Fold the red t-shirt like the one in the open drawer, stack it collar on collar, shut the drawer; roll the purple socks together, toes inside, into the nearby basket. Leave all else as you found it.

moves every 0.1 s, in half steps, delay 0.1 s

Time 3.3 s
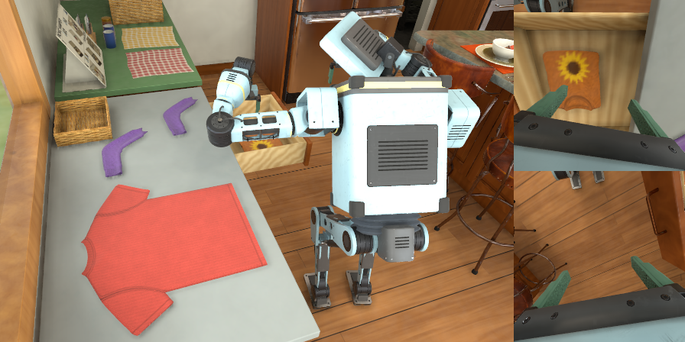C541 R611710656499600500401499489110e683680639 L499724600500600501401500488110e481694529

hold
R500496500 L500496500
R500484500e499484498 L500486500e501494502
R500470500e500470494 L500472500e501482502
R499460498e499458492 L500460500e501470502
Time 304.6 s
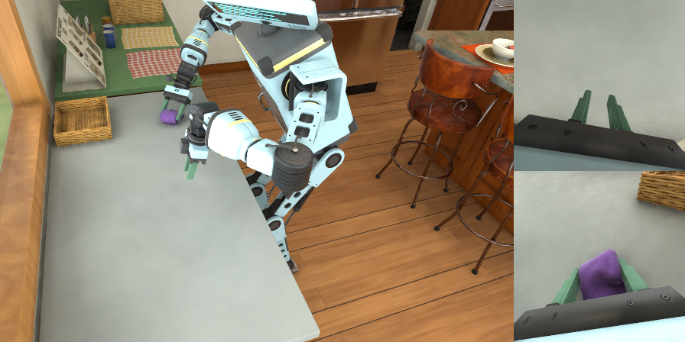C541 R421729595472564429407500537066e460659700 L459702478475596492531500405030e531653433

hold
hold
hold
R500500500500500500493
hold
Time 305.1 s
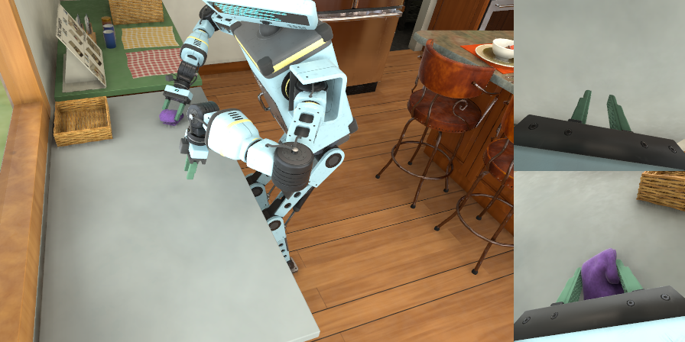C541 R421729595472564429407500537049e460659700 L459702478475596492531500405030e531653433

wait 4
R500502500500500500492
R499502498501502497490
hold
R500500500500500500497
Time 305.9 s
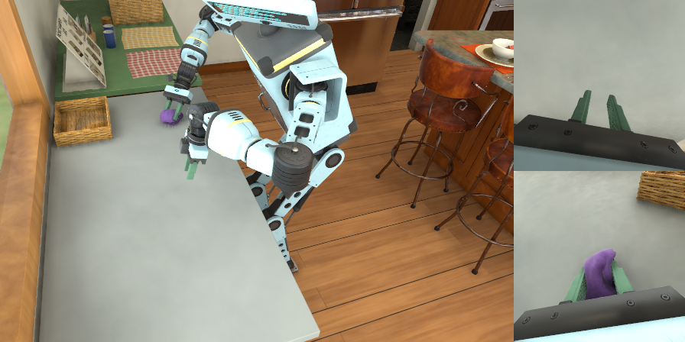C541 R421730595472565429407501538039e459659699 L459702478475596492531500405030e531653433

hold
R500500500
R500496500
R501490502
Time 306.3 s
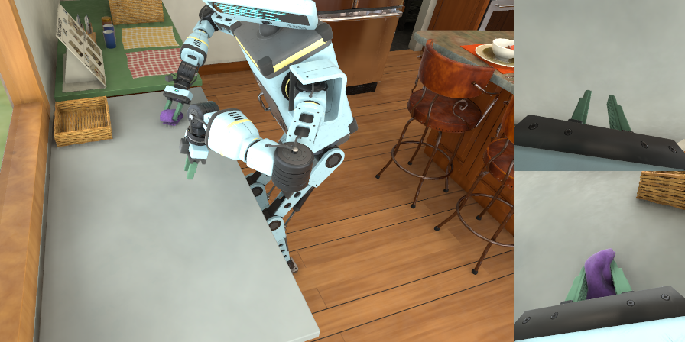C541 R421729595472564429407501537037e460659699 L459702478475596492531500405030e531653433

R501482504
R502474506500500500503
R505468509
R506466511500500500497
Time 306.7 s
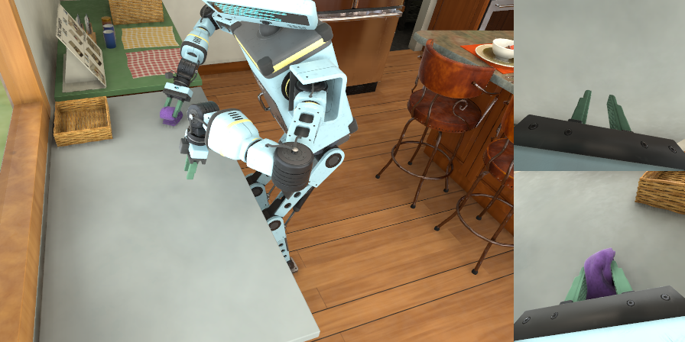C541 R422725596472564429407500537040e462657702 L459702478475596492531500405030e531653433

R506466513
R505468513
R506474511
R503482509
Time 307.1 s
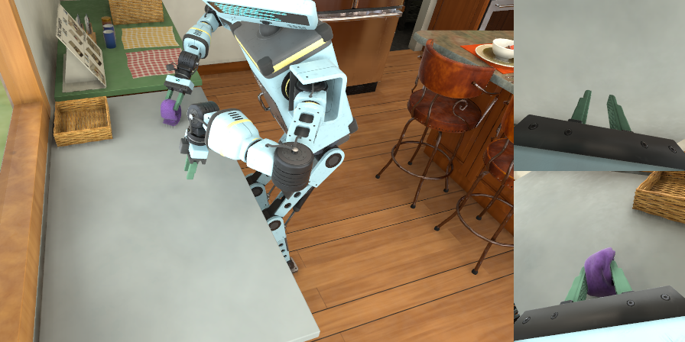C541 R423718599471564429407500538037e467654705 L459702478475596492531500405030e531653433

R502490506
hold
hold
hold
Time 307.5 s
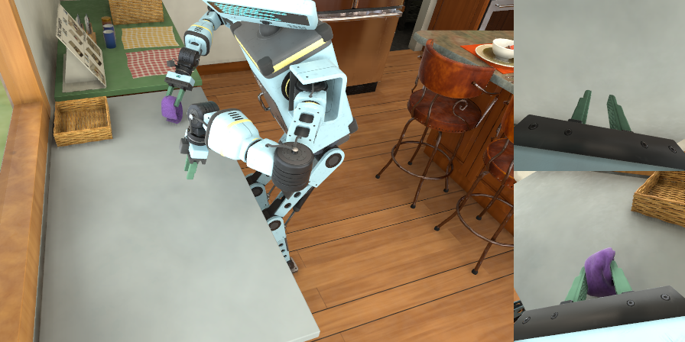C541 R423716600471564429407500537037e468654706 L459702478475596492531500405030e531653433

hold
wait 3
R500500500506498498500
R500498500511498496500
R500498500519500494500
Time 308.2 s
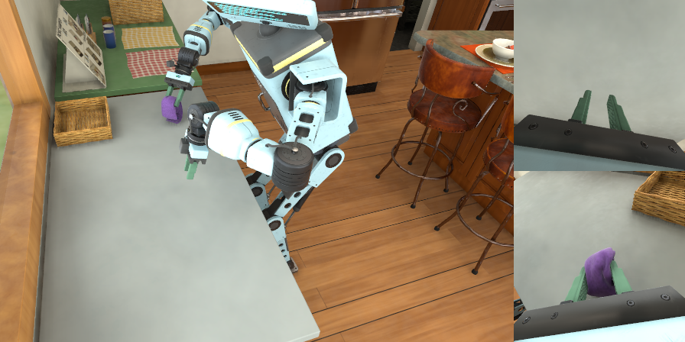C541 R423716600473568432407500537037e467654705 L459702478475596492531500405030e531653433

R500502500526500489500e465488478
R500502500532500487500
R499500503533500487500
R501502502533500487500
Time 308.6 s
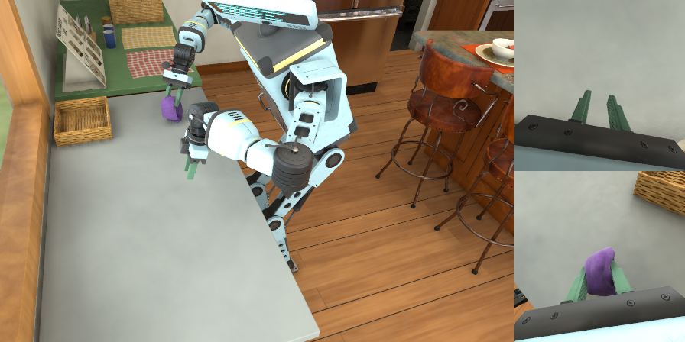C541 R423716600480583449407500537037e459651699 L459702478475596492531500405030e531653433

R500502500533500487500
R498502501533500487500
R501502502535500486500
R501502502535500486500
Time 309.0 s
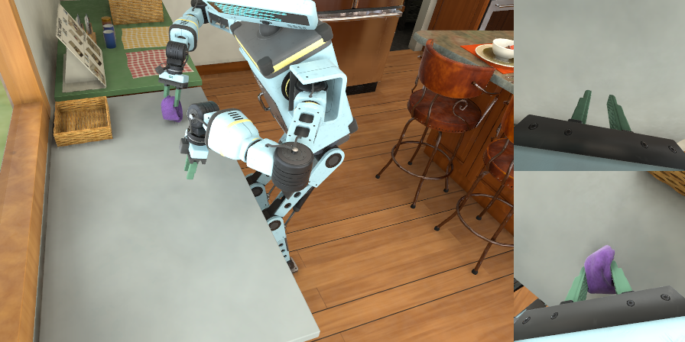C541 R423716600489595472407500537037e448647689 L459702478475596492531500405030e531653433

R500502500534500488500e452474440
R498502501534500488500
R499502503533500487500
R501502502533500487500
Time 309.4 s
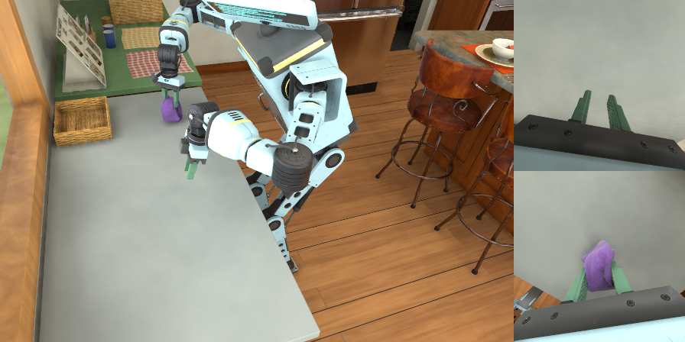C541 R423717600499600497407500537037e438643676 L459702478475596492531500405030e531653433

R500502500533500487500
R500500500532500487500
R500500500526498489500
R500500500515498495500
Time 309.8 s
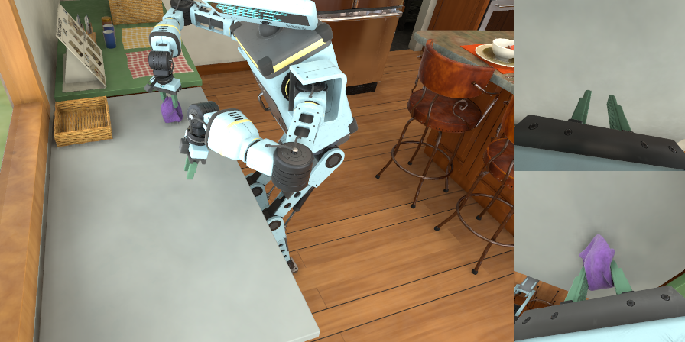C541 R423717600508598520407500537037e432641663 L459702478475596492531500405030e531653433

hold
hold
hold
R501500502507502496500
R501498504515502493500
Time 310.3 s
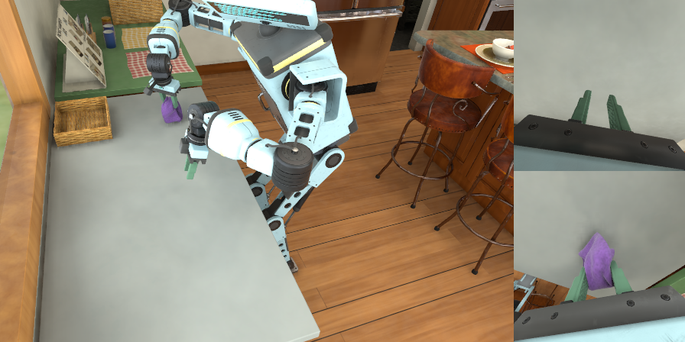C541 R423717600509597523407500537037e431641660 L459702478475596492531500405030e531653433

R501496502524500490500
R501492502532500487500
R500490500533500487500
R500490500533500487500
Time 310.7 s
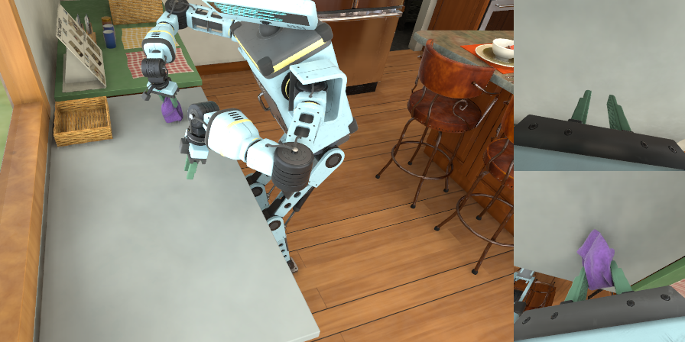C541 R424716601517589541407501537037e428641648 L459702478475596492531500405030e531653433

R501490502533500487500
R501492502533500487500e493504437
R500494500532500487500e497498436
R500494500530500490500e500492432
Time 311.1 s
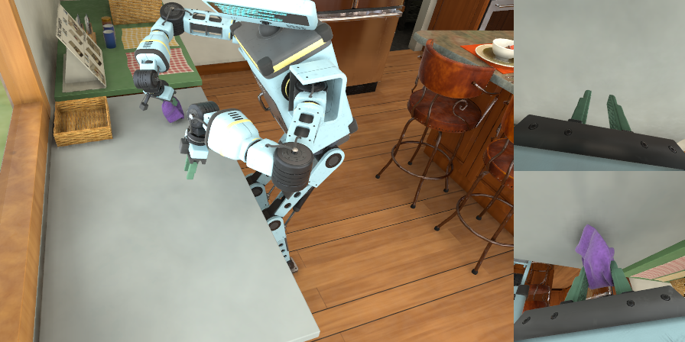C541 R424714601526574562407501538037e426642634 L459702478475597492531500405030e531653433

R500496500527498491500
R501498502521500493500
R501500502511500494500
hold
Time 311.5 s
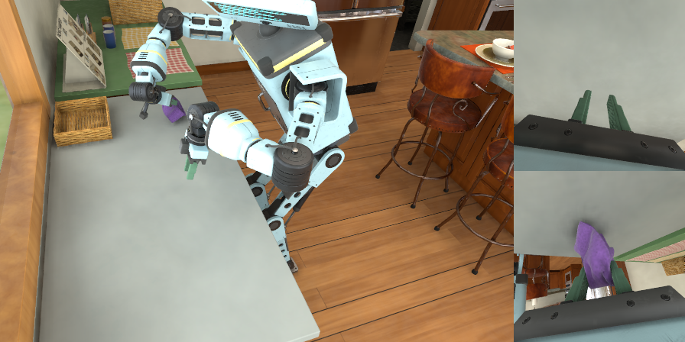C541 R424713601530560574407500538037e426643626 L459702478475597492531500405030e531653433

R500500500
R500500500501500502500
hold
hold
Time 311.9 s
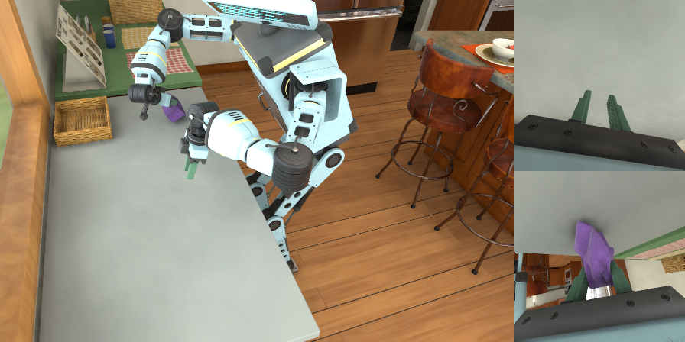C541 R424714601530559575407500538037e426643625 L459702478475596492531500405030e531653433

hold
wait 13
R501496508500500500496
R504494518
R508492531
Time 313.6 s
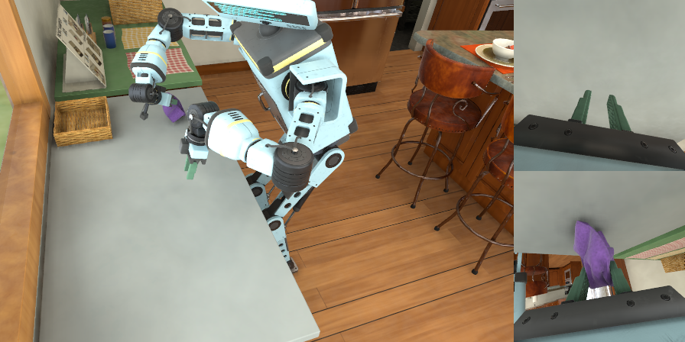C541 R424713603530559575407500537033e426642627 L459702478475596492531500405030e531653433

R512490540498502501500
R513488544498504501500
R514490546498504501500
R514494548497502499500
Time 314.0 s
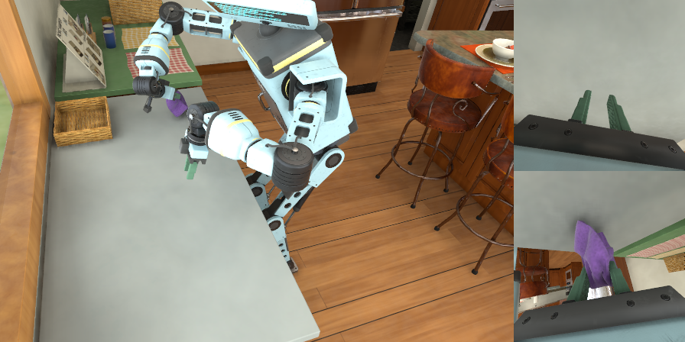C541 R427711613531560573408500539033e427639638 L459702478475596492531500405030e531653433

R515496550496502501500
R515498550496504501500
R514500548
R514502548498502501500
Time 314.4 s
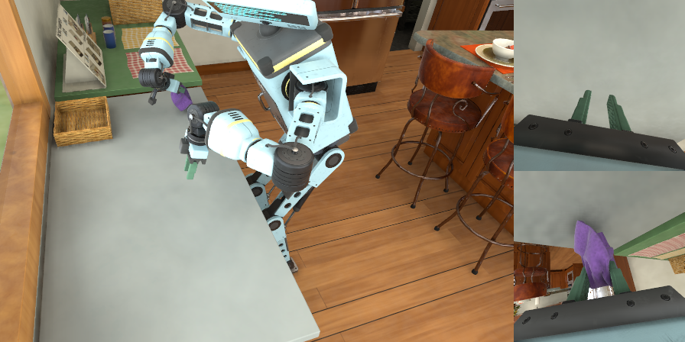C541 R430710624532562571409500541033e428638650 L459702478475596492531500405030e531653433

R516504547498504501500e513490544
R515506545498504501500e514492546
R514506542498502501500e514500542 Le498496501
R512506534
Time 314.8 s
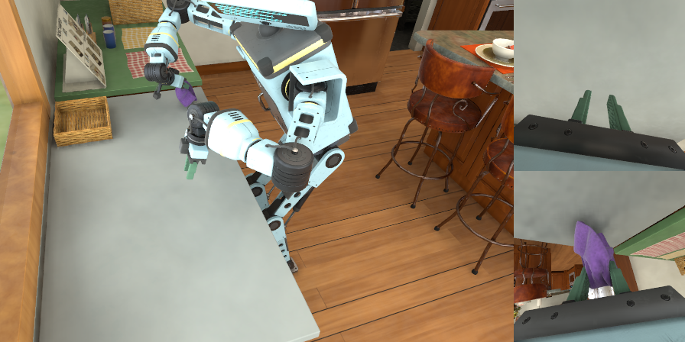C541 R434712634534564570410501543033e432637661 L459703478475597492531500405030e531653433

R505502521498502501500
R503510509
R500510500
R499514496
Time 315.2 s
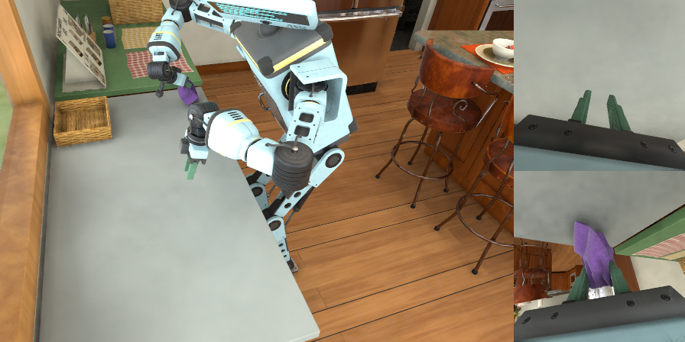C541 R434713637534564569410501544033e432637663 L459702478475597492531500405030e531652433

R496516495
R494518489
R493518485
R490518482
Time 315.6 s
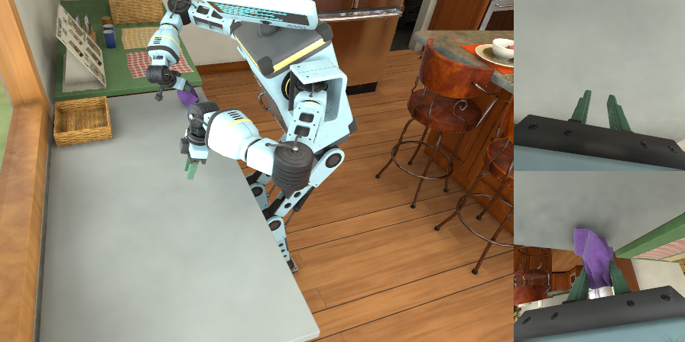C541 R433717635534564569410501544033e431640660 L459702478475596492531500405030e531652433

R488516479
R488514477
R486514477
R487514479
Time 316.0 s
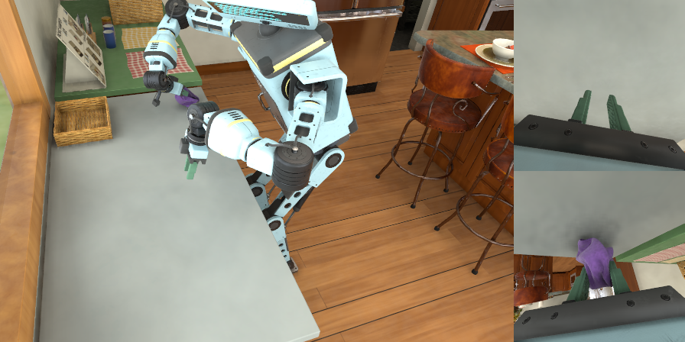C541 R430720630534564569410501544033e429642655 L459702478475596492531500405030e531652433

R488514479
R488514479
R487512479
R486512477
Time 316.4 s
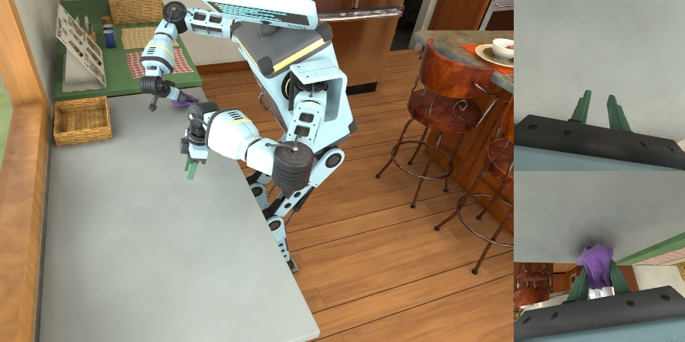C541 R428724625534564569410501544033e427645649 L459702478475596492531500405030e531652433

R486512477
R488512479
R488512479
R489510480
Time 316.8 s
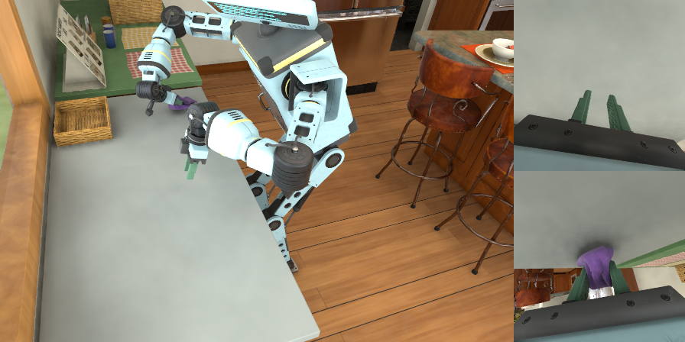C541 R425726620534564569410501544033e426647644 L459702478475596492531500405030e531652433

R490508484
R492506488
R495504491
hold
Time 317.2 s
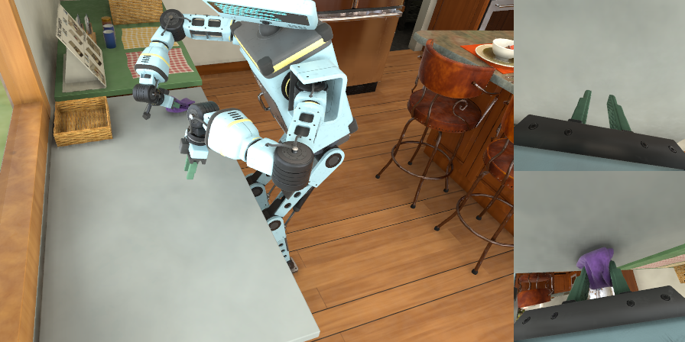C541 R423728617534564569410501544033e426649640 L459702478475596492531500405030e531652433

hold
hold
R498500501501500502517
hold
hold
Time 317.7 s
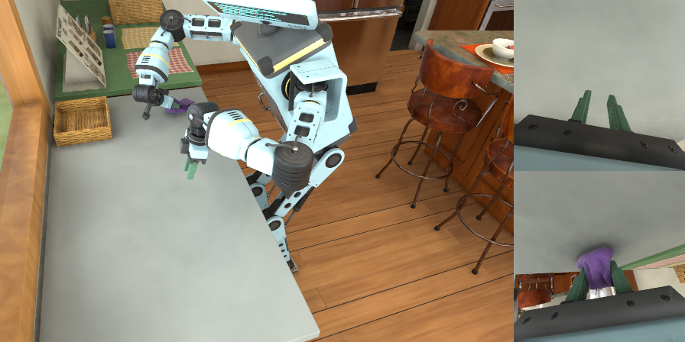C541 R423728617534564569410500544050e426649640 L459702478475596492531500405030e531652433

hold
R500498500500500500520
hold
hold
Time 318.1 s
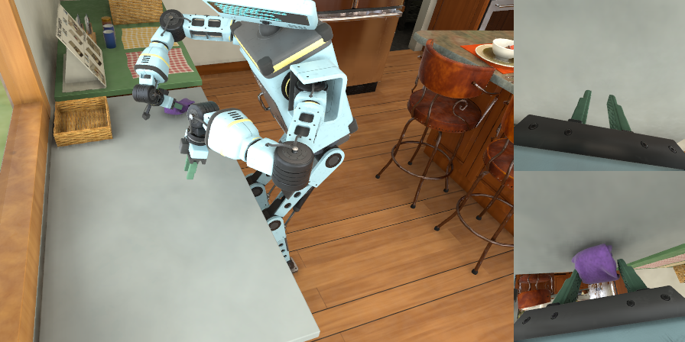C541 R423727617533564569410500544070e426649640 L459702478475596492531500405030e531652433

hold
R499500498500500500518
R499498496
R497490491500500500506
